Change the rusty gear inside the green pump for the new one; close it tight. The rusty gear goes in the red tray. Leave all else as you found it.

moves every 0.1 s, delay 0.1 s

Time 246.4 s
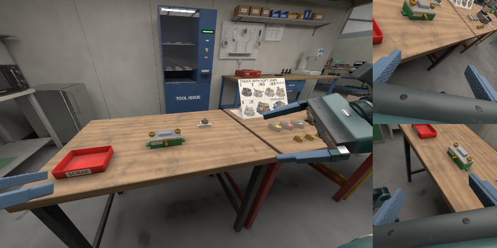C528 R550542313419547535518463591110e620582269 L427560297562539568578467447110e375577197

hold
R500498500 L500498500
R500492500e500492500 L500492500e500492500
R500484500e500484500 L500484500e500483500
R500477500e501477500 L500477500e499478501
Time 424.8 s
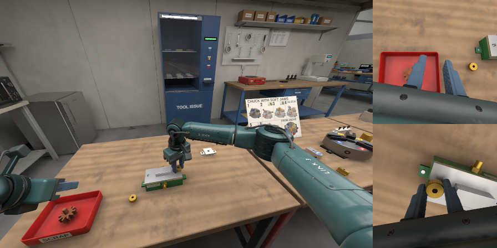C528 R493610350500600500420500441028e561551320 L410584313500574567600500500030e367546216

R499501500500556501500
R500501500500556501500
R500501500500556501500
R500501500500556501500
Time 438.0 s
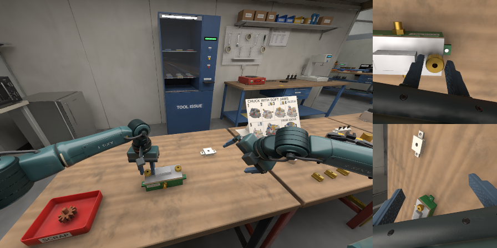C528 R550584342474577559562560449110e629546271 L460607344500600500401500488036e409551288

L500501500499446500500
L500501500500446501500
L500501500500445501500
L501501500500445500500
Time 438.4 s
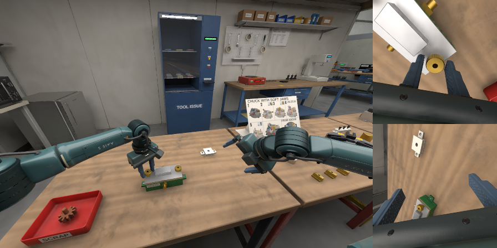C528 R550584342474577559562560449110e629546271 L459608344500600500441500419036e410552288

L500501500500446500500
L500501500500446501500
L500500500499445501500
L500500500500445500500
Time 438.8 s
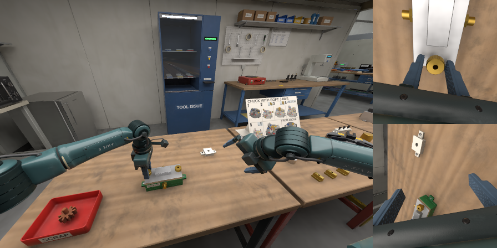C528 R550584342474577559562560449110e629546271 L460608344500600500518500402036e410553288

L500500500500446500500
L500500500500446501500
L500500500500445501500
L500500500500445500500
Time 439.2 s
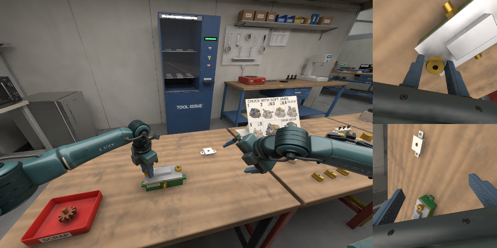C528 R550584342474577559562560449110e629546271 L460608344500600500584501446036e410554288

L500500500500446500500
L500500500499446501500
L500500500499445501500
L500500500500445500500
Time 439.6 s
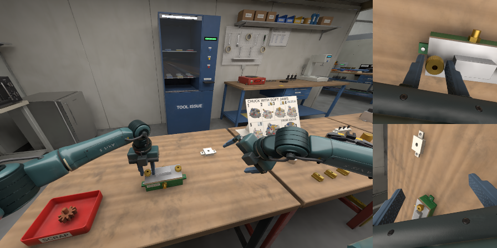C528 R550584342474577559562560449110e629546271 L459608344500600500597500524036e410556288

L500500500500446500500
L500500500500446501500
L501500500500445501500
L501500500500445500500
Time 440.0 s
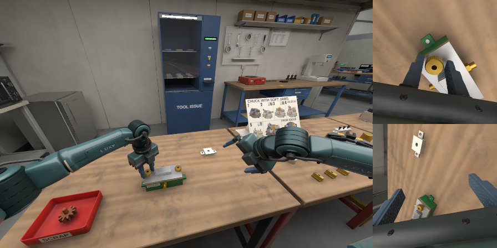C528 R550584342474577559562560449110e629546271 L460608344500600500549500587036e410557288

L500500500499445500500
L499500500499446501500
L500500500500449501464
L500500500500465500500
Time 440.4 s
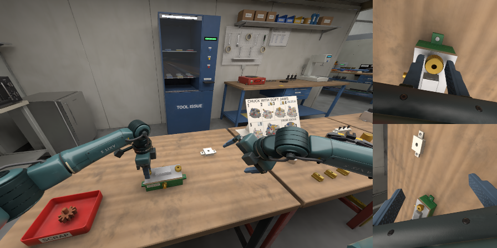C528 R550584342474577559562560449110e629546271 L460608344500600500471500596036e411559288

L500500500500483500500
hold
L499500500500499500500
hold
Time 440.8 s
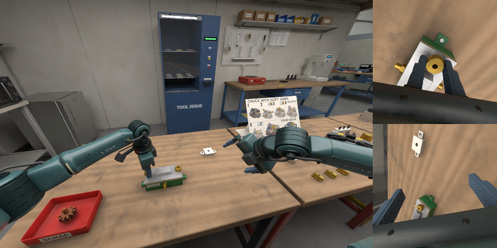C528 R550584342474577559562560449110e629546271 L460608344500600500449500586028e411560288

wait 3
L499500500500523500500
L499500500500546500500
L499500500500555500500
L499500501500556499500
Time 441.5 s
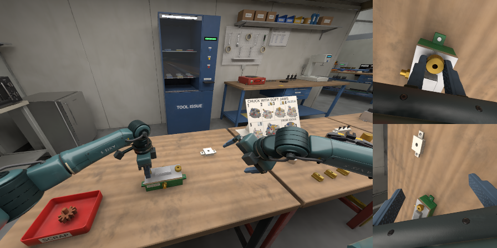C528 R550584342474577559562560449110e629546271 L460608344500600500479500598028e411559288

L499500501500556499500
L499500501500556499500
L499500501501556499500
L499500501501556499500
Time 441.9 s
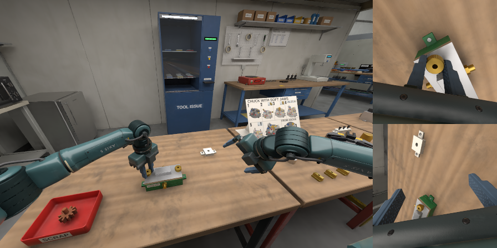C528 R550584342474577559562560449110e629546271 L460608344500600499558501581028e411557288

L499500502501556499500
L499500502501556499500
L500500502501556499500
L500500502501556499500
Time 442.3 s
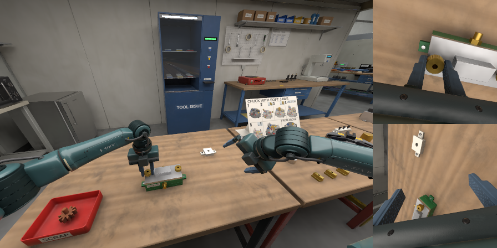C528 R550584342474577559562560449110e629546271 L459608344499600499599501512028e410555288

L500500502501556498500
L500500502500556498500
L500500502500556498500
L501500502500556498500
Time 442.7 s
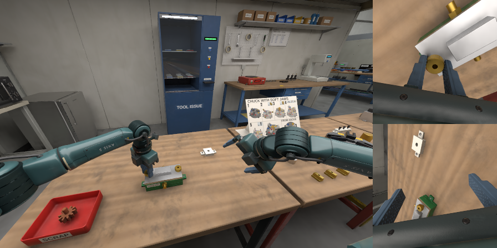C528 R550584342474577559562560449110e629546271 L459608344499600500576501435028e410554288

L501500501500556499500
L501500501500556499500
L501500501500556498500
L501500501500556498500
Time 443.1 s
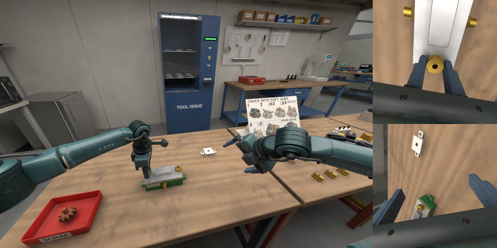C528 R550584342474577559562560449110e629546271 L459608344499600500503500400028e410553288

L501500501500556499500
L501500501500556499500
L501500500500556499500
L501500500500556499500
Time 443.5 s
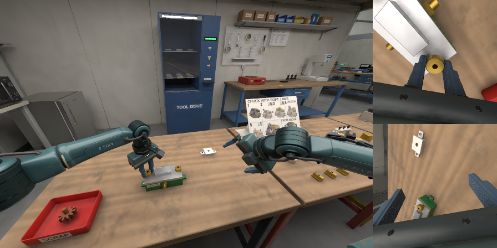C528 R550584342474577559562560449110e629546271 L459608344500600500428500430028e410552288

L501500500500556499500
L500500500500556499500
L500500500500555499500
L500500500500551499500
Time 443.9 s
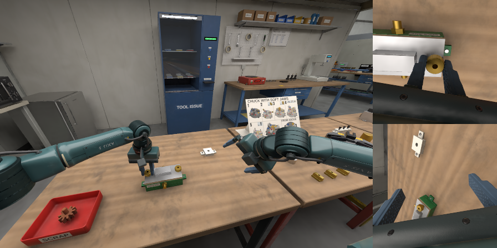C528 R550584342474577559562560449110e629546271 L460608344499600500400499507028e410551289

L500500500499533499500
hold
hold
L499500500500500499500
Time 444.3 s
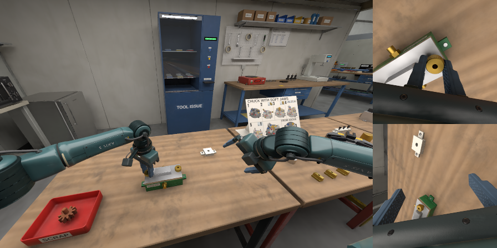C528 R550584342474577559562560449110e629546271 L460608344499600500415499553028e410550289

hold
hold
L500500500499497499510
L500500500499491499508
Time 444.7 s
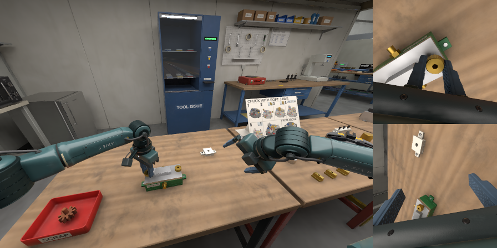C528 R550584342474577559562560449110e629546271 L460608344499600500415499553028e410550289

L500500500500473500500
L500500500500455500500
L500500500500447500500
L500500500500446500500
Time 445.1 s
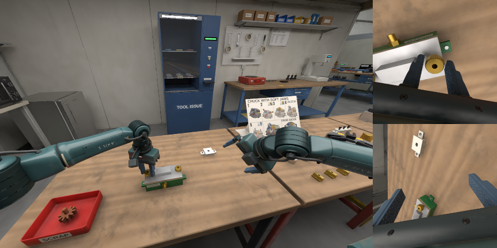C528 R550584342474577559562560449110e629546271 L460608344500600500402500518036e410551289

L500500500500446501500
L500500500499445501500
L500500500499445500500
L501500500500446500500
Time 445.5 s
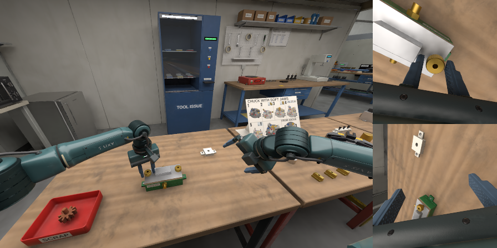C528 R550584342474577559562560449110e629546271 L459608344500600500419500441036e410552289

L500500500500446501500
L500500500500445501500
L500501500500445500500
L500501500500445500500
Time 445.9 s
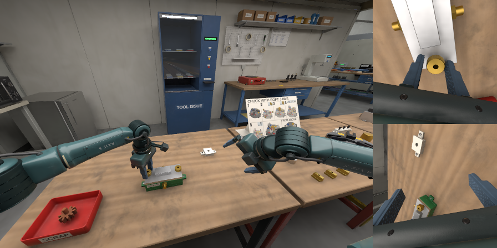C528 R550584342474577559562560449110e629546271 L460608344500600500488500401036e410553289

L500500500500445501500
L500499500500446501500
L500500500500446500500
L500500500500445500500
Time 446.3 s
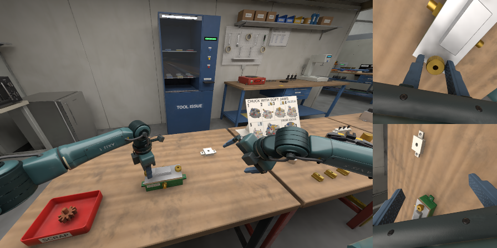C528 R550584342474577559562560449110e629546271 L460608344500600500564500423036e410554288

L500500500500445501500
L501500500500446501500
L500500500499446500500
L500500500499445500500
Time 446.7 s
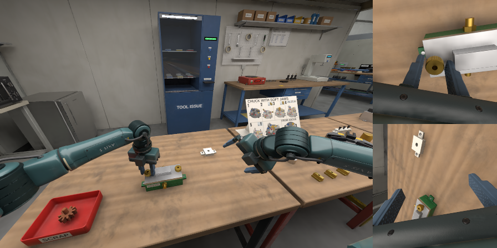C528 R550584342474577559562560449110e629546271 L460608344500600500600500494036e410555288

L500500500500445501500
L500500500500446501500
L500500500500446500500
L500500499500445500500
